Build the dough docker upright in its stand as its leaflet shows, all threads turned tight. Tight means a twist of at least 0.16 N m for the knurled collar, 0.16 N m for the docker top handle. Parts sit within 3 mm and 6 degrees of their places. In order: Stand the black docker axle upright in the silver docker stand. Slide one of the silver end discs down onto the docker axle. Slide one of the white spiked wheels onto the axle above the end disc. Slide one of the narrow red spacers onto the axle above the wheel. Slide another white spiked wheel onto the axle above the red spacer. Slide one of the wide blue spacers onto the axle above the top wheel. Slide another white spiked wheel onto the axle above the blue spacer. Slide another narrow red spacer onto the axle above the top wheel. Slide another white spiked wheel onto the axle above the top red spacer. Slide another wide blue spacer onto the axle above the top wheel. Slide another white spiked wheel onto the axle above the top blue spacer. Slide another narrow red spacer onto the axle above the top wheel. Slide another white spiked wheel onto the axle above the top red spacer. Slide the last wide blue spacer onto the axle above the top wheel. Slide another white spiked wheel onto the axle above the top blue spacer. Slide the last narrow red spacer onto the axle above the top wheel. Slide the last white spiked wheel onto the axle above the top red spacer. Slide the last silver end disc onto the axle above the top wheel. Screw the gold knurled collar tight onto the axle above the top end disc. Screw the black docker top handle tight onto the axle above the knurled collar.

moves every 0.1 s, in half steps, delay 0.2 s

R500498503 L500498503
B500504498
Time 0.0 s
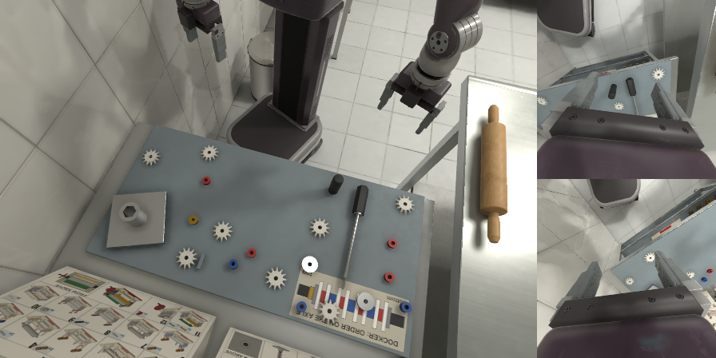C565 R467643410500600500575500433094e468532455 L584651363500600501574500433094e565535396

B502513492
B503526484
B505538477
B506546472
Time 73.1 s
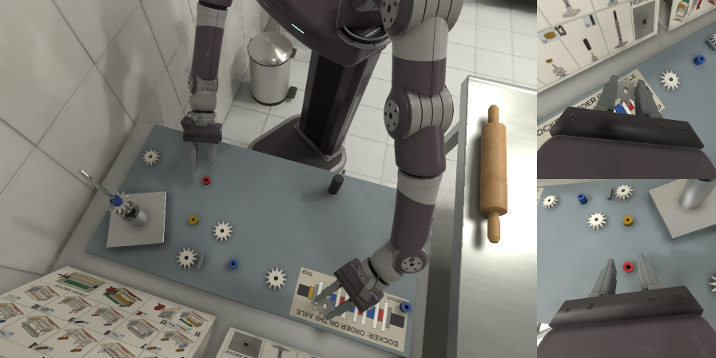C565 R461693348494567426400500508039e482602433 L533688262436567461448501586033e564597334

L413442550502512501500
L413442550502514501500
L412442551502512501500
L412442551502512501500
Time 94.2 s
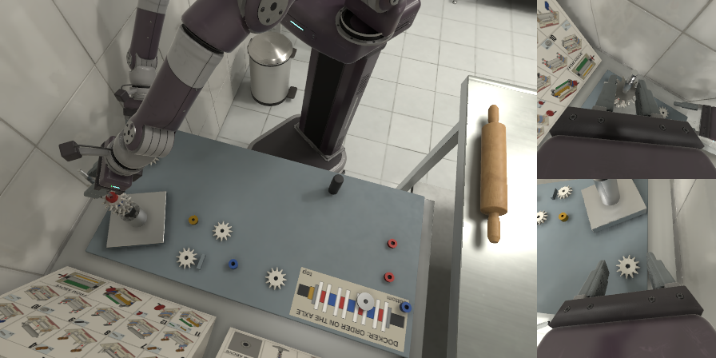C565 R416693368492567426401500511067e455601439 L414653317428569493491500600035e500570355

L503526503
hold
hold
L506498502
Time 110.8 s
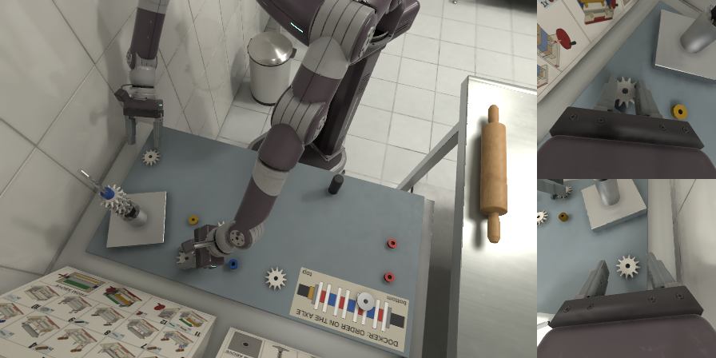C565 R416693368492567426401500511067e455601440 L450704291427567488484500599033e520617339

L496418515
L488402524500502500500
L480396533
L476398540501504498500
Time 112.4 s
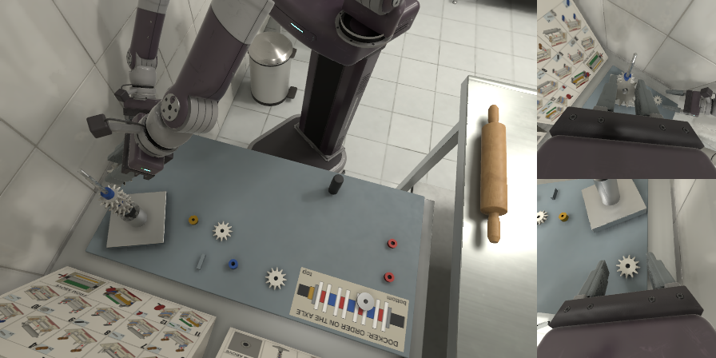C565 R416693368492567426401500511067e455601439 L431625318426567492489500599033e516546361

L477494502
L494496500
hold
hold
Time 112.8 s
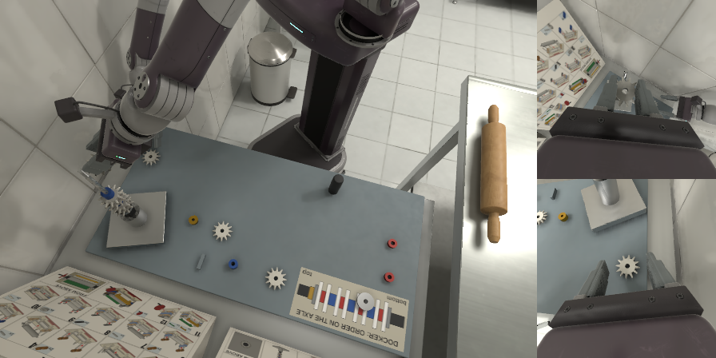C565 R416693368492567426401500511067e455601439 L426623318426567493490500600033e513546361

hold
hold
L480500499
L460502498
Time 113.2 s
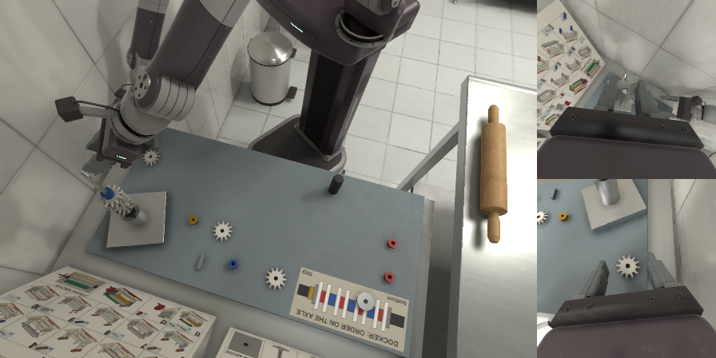C565 R416693368492567426401500511067e455601439 L425623318426567493490500599033e513546361

L456504497
L459504496
L470504498
L482508500
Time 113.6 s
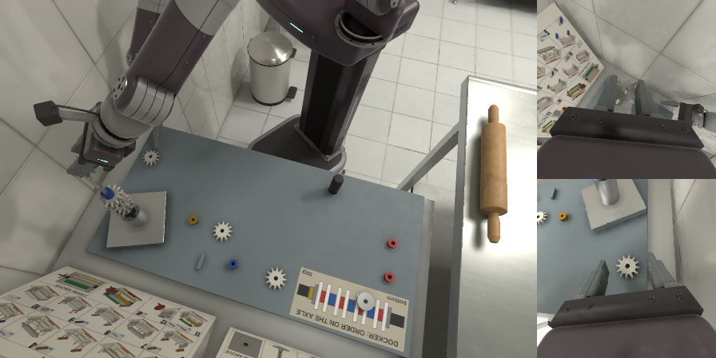C565 R416693368492567426401500511067e456601440 L417624317426567493490500600033e507551359

L492512501
L499516502
L502522501
L502524501
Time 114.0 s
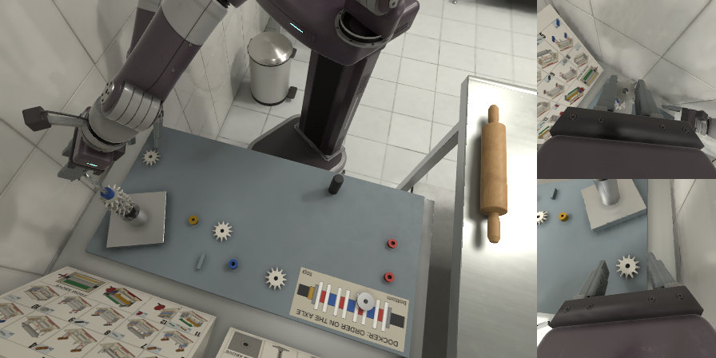C565 R416693368492567426401500511067e456601440 L414627317426567493490500600033e505554359

L503524503
L503520503
L504518501
L503516500
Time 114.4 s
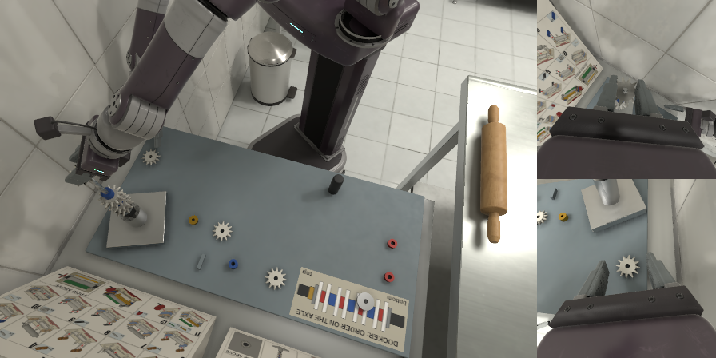C565 R416693368492567426401500511067e456601440 L414633317426567493490500600033e504558358

hold
hold
hold
L503498503
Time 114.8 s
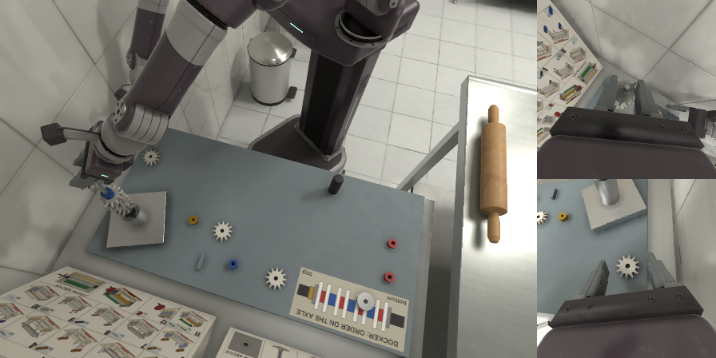C565 R416693368492567426401500511067e456601440 L414635317426567493490500600033e503559357

L503502503
L503526503
L502552501
L502562501
L502560501
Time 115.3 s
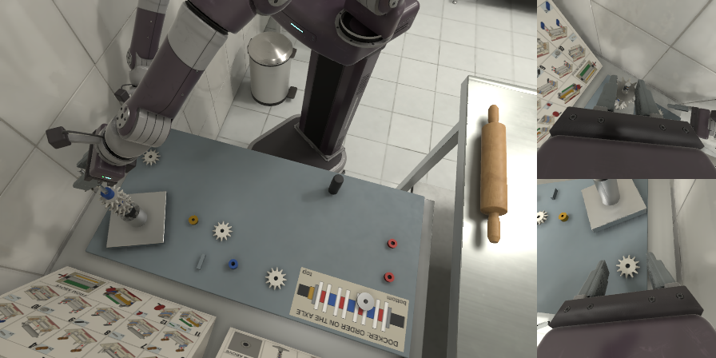C565 R416693368492567426401500511067e456601440 L414641317426567493490500600033e503564357

L502548501
L503536503500500500534
L503518503
hold
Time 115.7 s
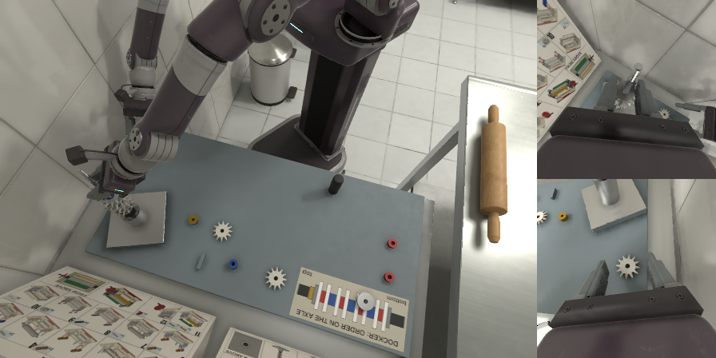C565 R416693368492567426401500511067e456601440 L414653317426567493490500600038e501572356

hold
L507496504
L533490504
L563482506
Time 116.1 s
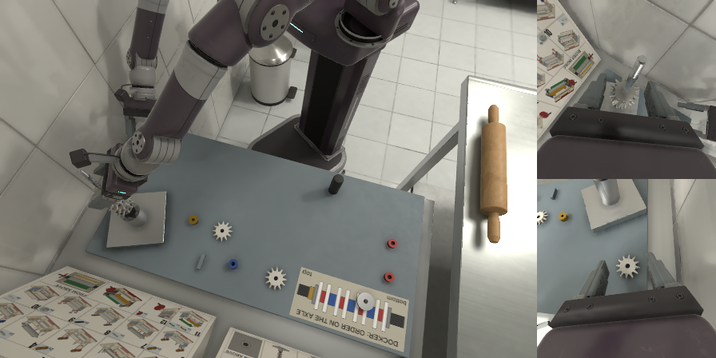C565 R416693368492567426401500511067e456601440 L414653317426567493490500600067e501573356

L589480507
L604486504500496500472
L606500493500490500500
L606516483501486498500
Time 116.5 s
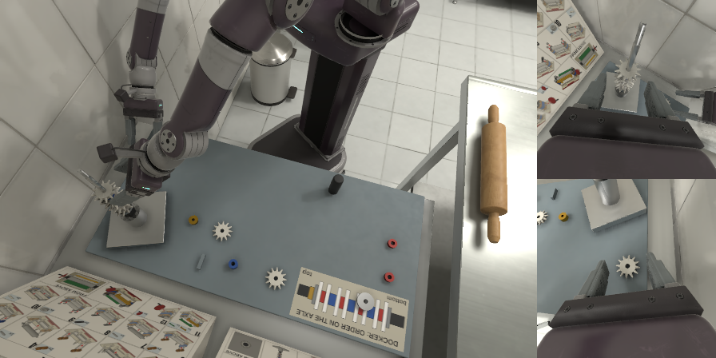C565 R417693368492567426401500511067e455601440 L435650318426566490487500599049e512564357

L606526477501486498500
L604526473500484500500
L607526473500482500500
L609526474501482498500
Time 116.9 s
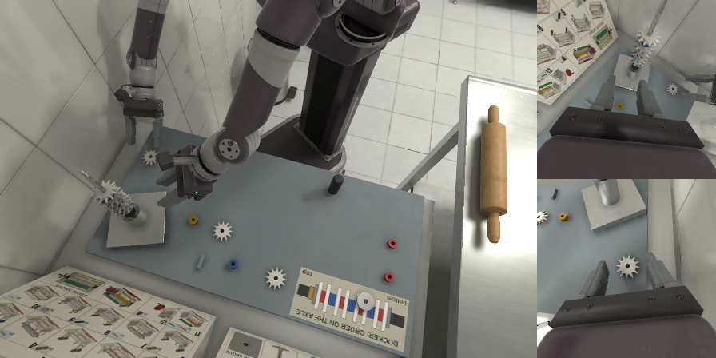C565 R416693368492567426401500511067e455601439 L458655312427566482476500597039e525563357

L606526474500482497500
L606526474498482499500
L607526476500482500500
L606526474501482498500
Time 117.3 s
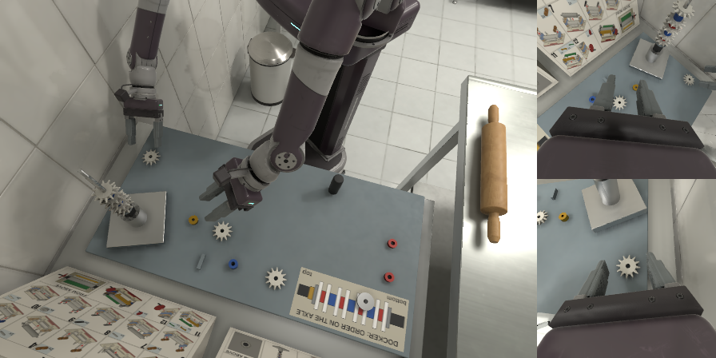C565 R416693368492567426401500511067e455601439 L481661306431566472463500593039e536564356

L607526473500482497500
L609526474498482499500
L609526474500482500500e551514477
L607526473500482500500e552514473
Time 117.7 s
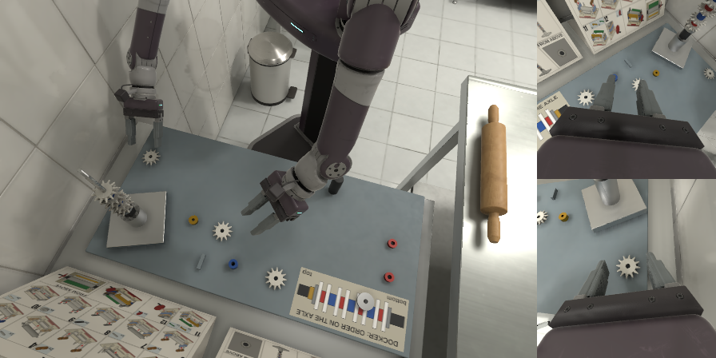C565 R416693368492567426401500511067e455601439 L501666301434567465453500588039e547567353

L607526473498482499500
L609526474500482497500
L610524475500482497500
L610524475498480499500
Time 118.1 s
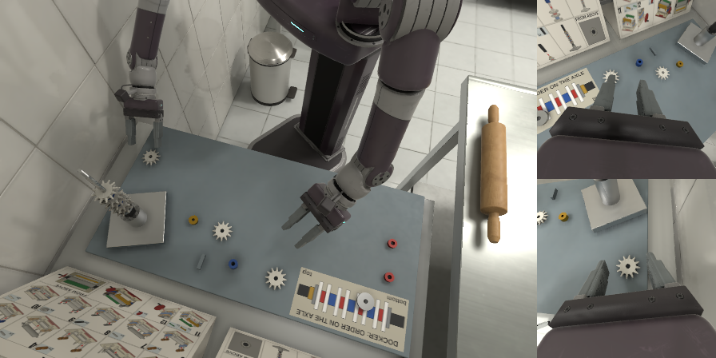C565 R417693368492567426401500511067e455601439 L524672295439567457442500581039e559571349

L607524476500480500500
L609524474501482498500
L607526476500482497500
L609526477498482499500
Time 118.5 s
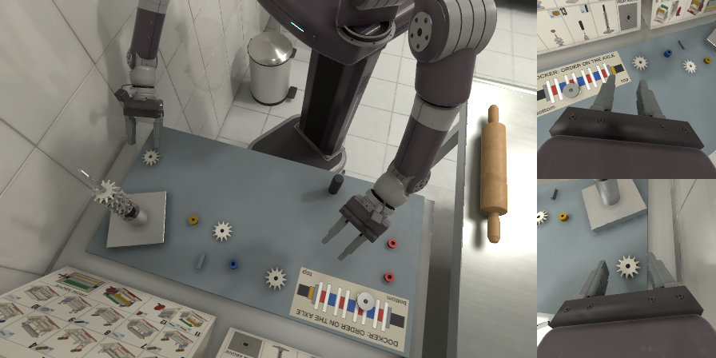C565 R417693368492567426401500511067e455601439 L548678289446567449431499573039e573576346

L609524477498482499500
L609524477501480498500
L600526478501482498500
L588530480498484499500
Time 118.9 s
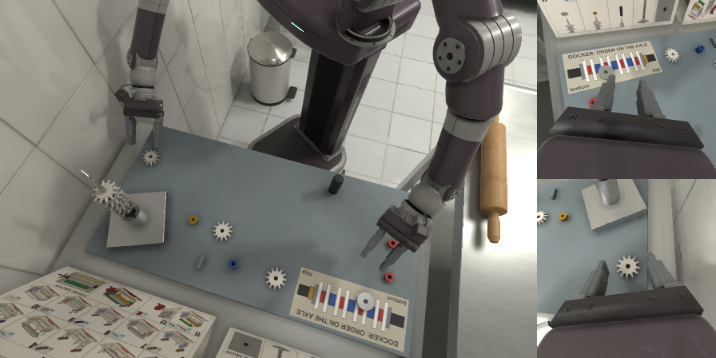C565 R417693368492567426401500511067e455601439 L574685282454567442421499562039e585584345

L556534490498490499500
L525534498500494497500
L508524499
L504510501
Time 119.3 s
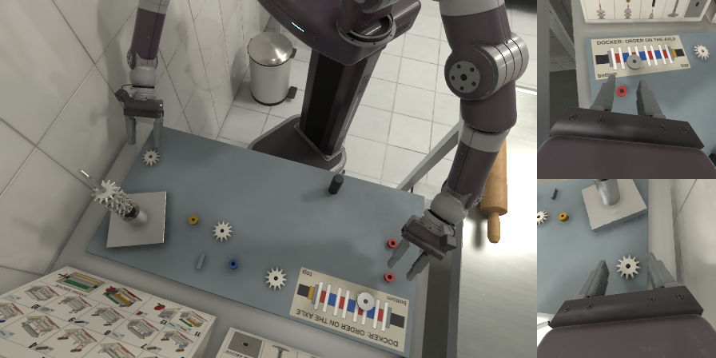C565 R417693368492567426401500511067e455601439 L584692280457567439418500557039e591593345

hold
hold
hold
hold
L492516494
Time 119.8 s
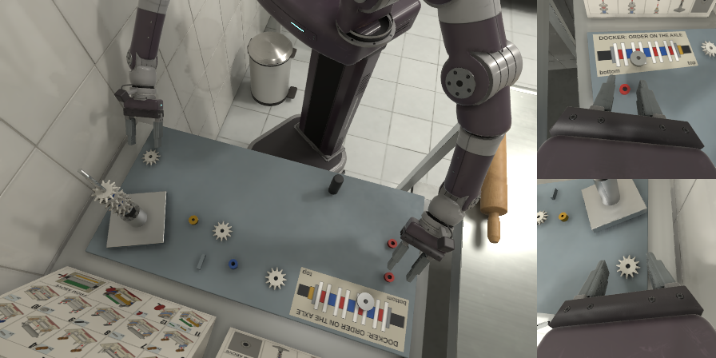C565 R417693368492567426401500511067e455601439 L584693280458567439417500556039e591594345

L486532488
L488534490
L494528495
L497524500
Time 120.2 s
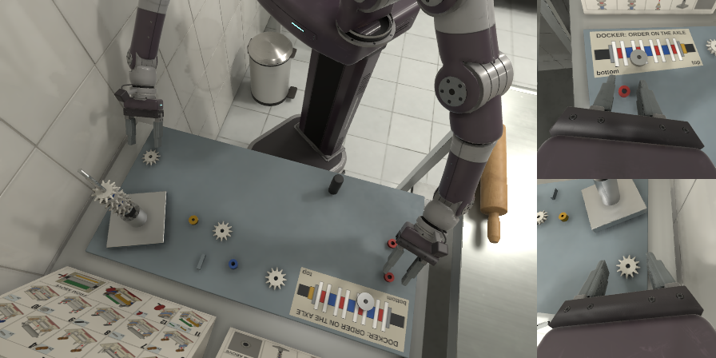C565 R417693368492567426401500511067e455601439 L582699277458567439418500557039e590600343

L500518503
L500512503
L500506503
hold
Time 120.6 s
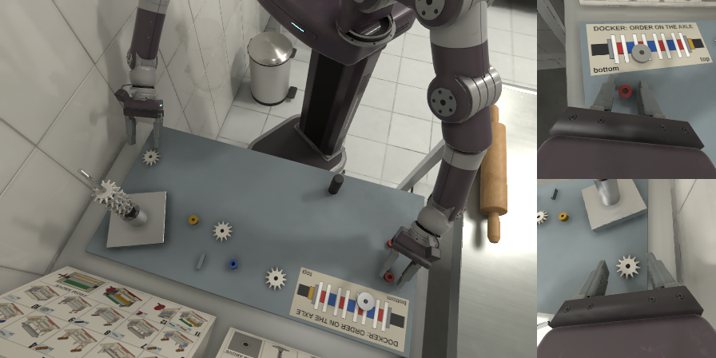C565 R417693368492567426401500511067e455601439 L582704277458567439417500556039e590605343

hold
hold
L500498503500500500480
hold
hold
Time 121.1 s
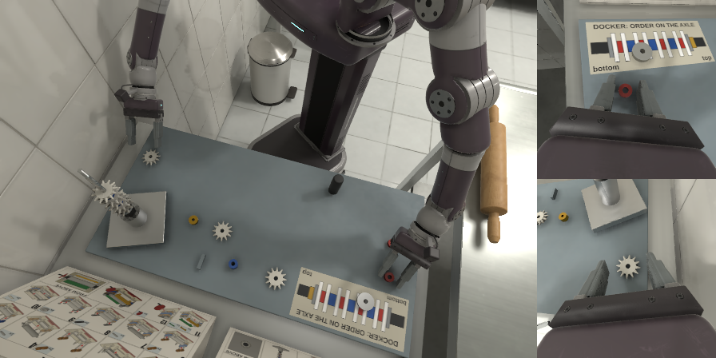C565 R417693368492567426401500511067e455601439 L582704277458567439417500556037e590606343

hold
L500492503499500502496
L499470502
L493446502500502500500
L470434511500506500500
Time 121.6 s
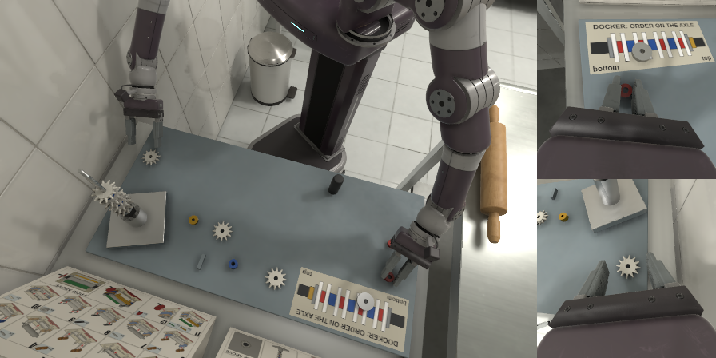C565 R417693368492567426401500511067e455601439 L582703277458567438417500556023e590603343

L443430517500510500500
L419438521502514501500
L406448525502516501500
L401452526499518502500
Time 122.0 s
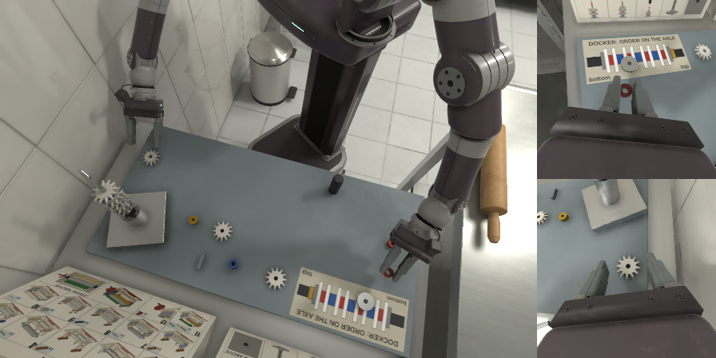C565 R417693368492567426401500511067e455601439 L573690279456567440420501560023e584588344

L401452526499518502500
L401454526500518503500
L401454526500518503500
L400452528500516503500
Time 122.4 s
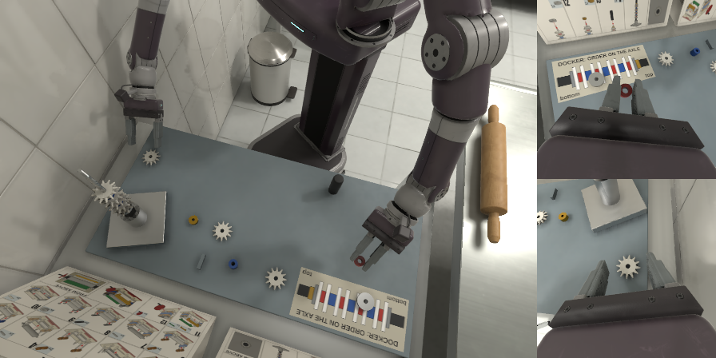C565 R417693368492567426401500511067e455601439 L552679285449567446428501569023e572577345

L400452528500516503500
L402454529500518500500
L403454528500518500500
L403454528500518503500
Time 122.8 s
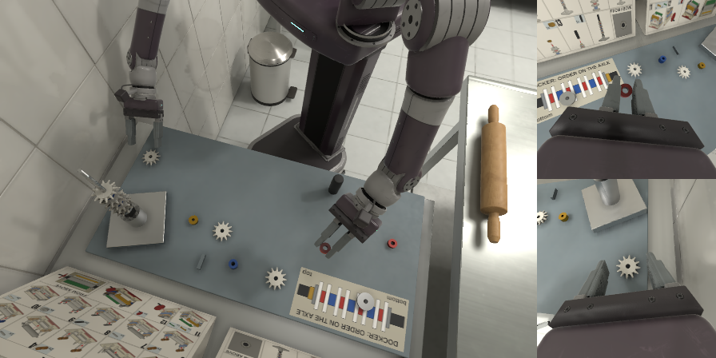C565 R417693368492567426401500511067e455601439 L530670290443567453436500577023e560568349

L402452529500518503500
L402452529500516503500
L402452529502516501500
L402452529500518500500
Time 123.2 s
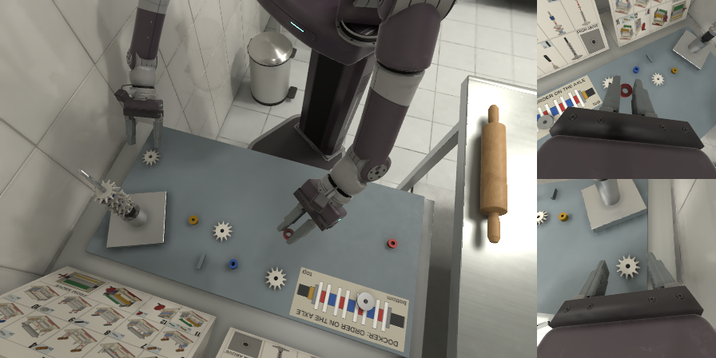C565 R417693368492567426401500511067e455601439 L509660296438567460446500584023e550560353

L403452528499518502500
L403452528500518503500
L403452528502516501500
L404454529500516500500
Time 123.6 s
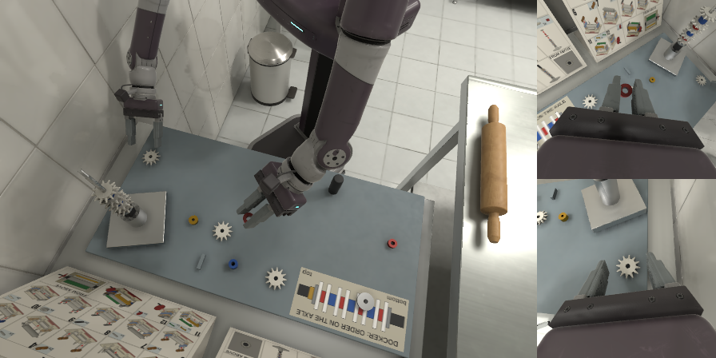C565 R416693368492567426401500511067e455601439 L485649303433567469459500591023e540553357

L403452531499518502500
L404452529500516503500
L404452529502516501500
L404452529500516500500
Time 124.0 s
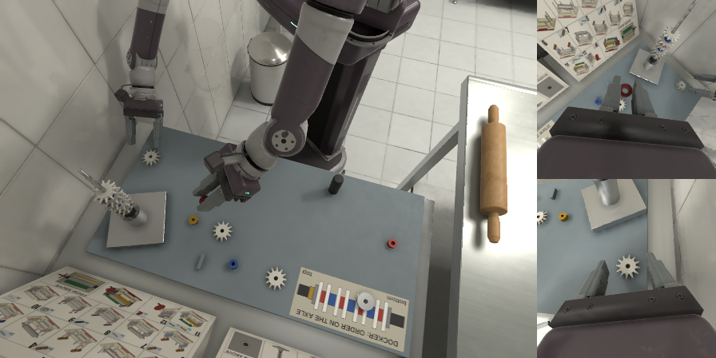C565 R416693368492567426401500511067e455601439 L467641308430567477469500595023e531549360

L404454529499516502500
L406452528499516502500
L406452528500516500500
L411460524502514501500
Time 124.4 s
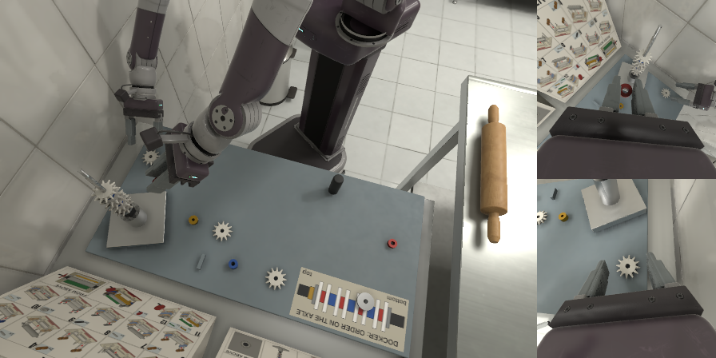C565 R416693368492567426401500511067e455601439 L445631314428567485480500598023e521545361

L421468519500512503500
L437478509
L456488502499502502500
L476492501
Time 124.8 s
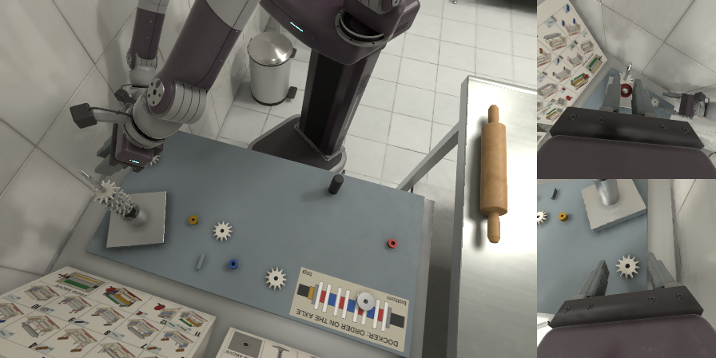C565 R416693368492567426401500511067e455601439 L425624318427567493490500599023e512546360

hold
hold
hold
hold
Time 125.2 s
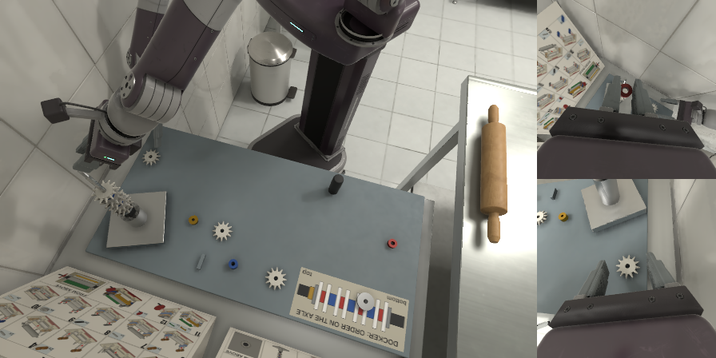C565 R416693368492567426401500511067e455601440 L422623318426567492490500599023e510547360

L502500501
hold
hold
hold
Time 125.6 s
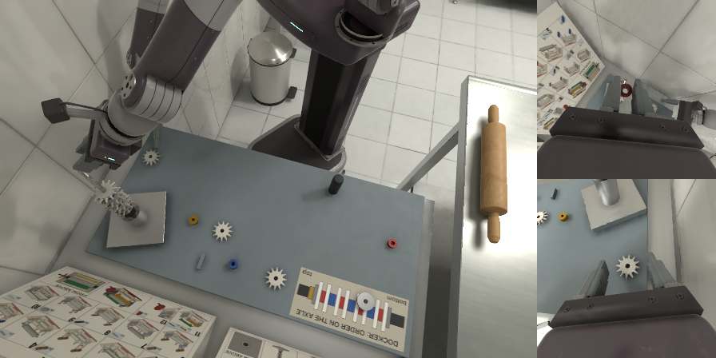C565 R416693368492567426401500511067e455601440 L422623318426567492490500599023e510547360

L489498501
L476500498
L471504497
L473506498
L483506499
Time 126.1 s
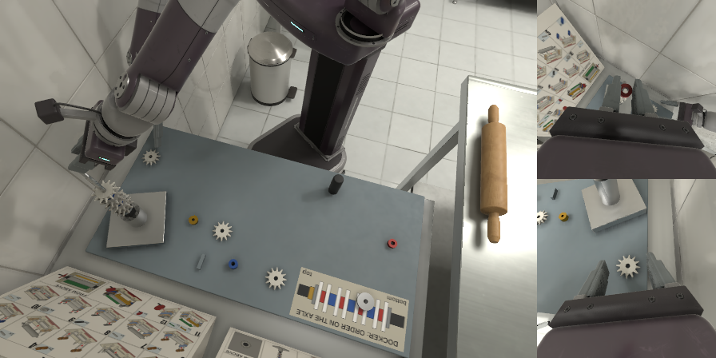C565 R416693368492567426401500511067e455601439 L417624317426567493490500600023e507550359

L492508501
L496512502
L500518503
L502522501
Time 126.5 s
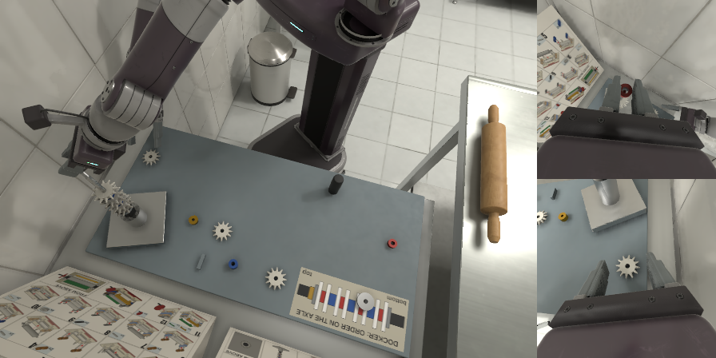C565 R416693368492567426401500511067e456601440 L414626317426567492490500599023e505553359

L502524501
L503524503
L503520503
L504518501
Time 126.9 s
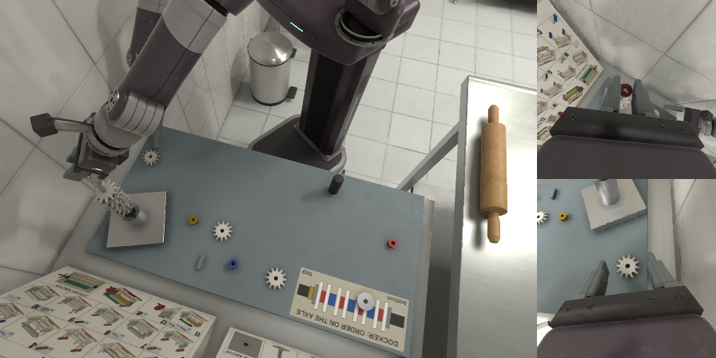C565 R416693368492567426401500511067e455601439 L414631317426567493490500600023e504557358

L503514500
L502506501
hold
hold
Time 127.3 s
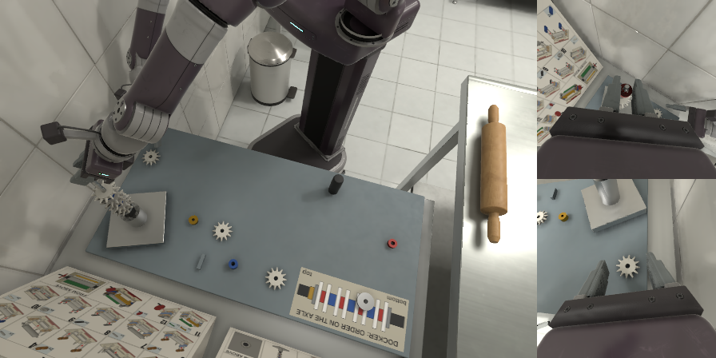C565 R416693368492567426401500511067e455601439 L414635317426567492490500600023e503559357

L503536503
L502572501
L502576501
L502558501500500500512
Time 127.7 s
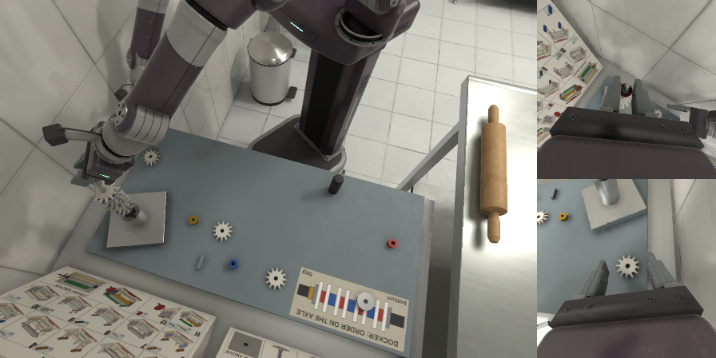C565 R416693368492567426401500511067e455601440 L414641317426567493490500600023e502565356

L503530503
hold
L503498503
L509498502
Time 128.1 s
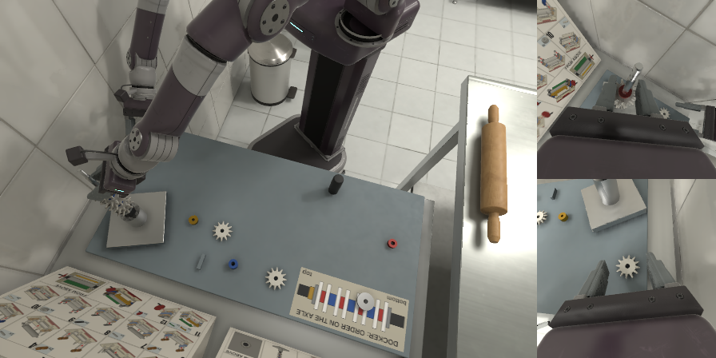C565 R416693368492567426401500511067e456601440 L414651317426567493490500600035e501571356

L531490503
L559482505
L581490506
L594510504500498500532
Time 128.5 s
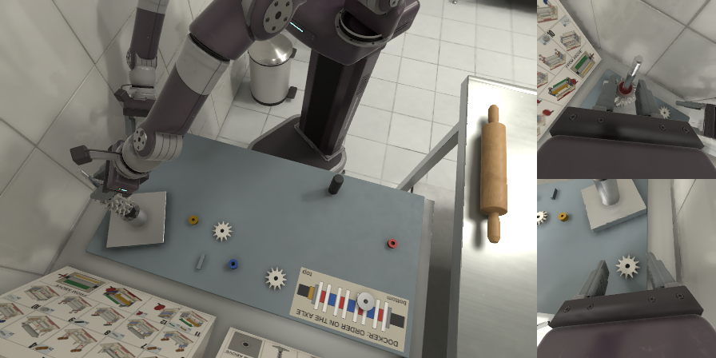C565 R416693368492567426401500511067e455601440 L418650317426567493490500600035e505567356

L593536495500496500500
L587560487500496500500
L583568486501494498500
L581568488501494498500
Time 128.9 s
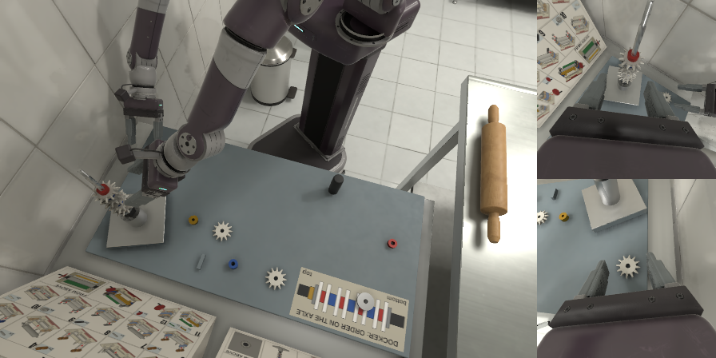C565 R417693368492567426401500511067e455601439 L438655317426567491488501599067e516567356

L581566488500494500500
L581566488500494500500
L583568489500494500500
L580568489498494499500
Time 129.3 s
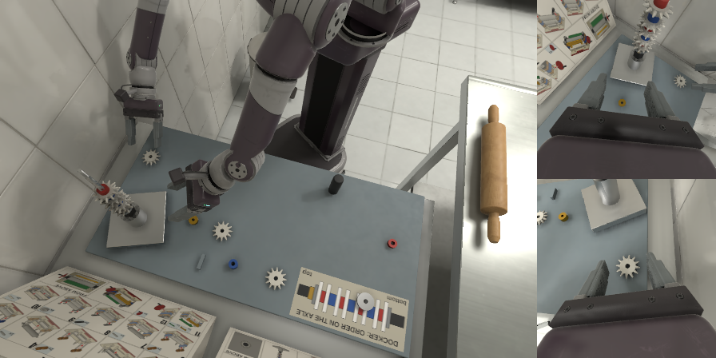C565 R416693368492567426401500511067e455601439 L458672313427567488483500599067e524576352

L573566488498494499500
L560562491500494500500
L536552494
L517540499
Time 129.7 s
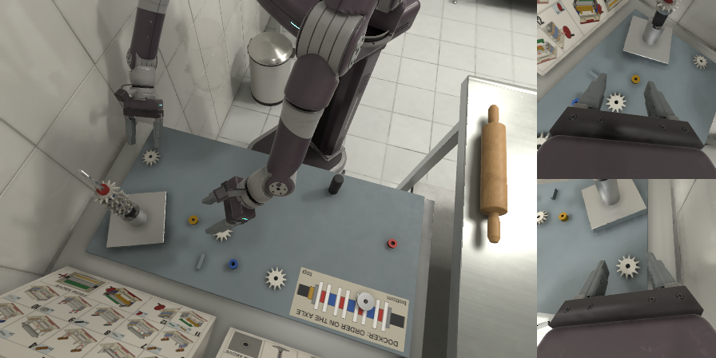C565 R416693368492567426401500511067e455601439 L472685311427567485480500598067e531587348

L504522501e502524504
L502508501e500512506
Le499502502
hold
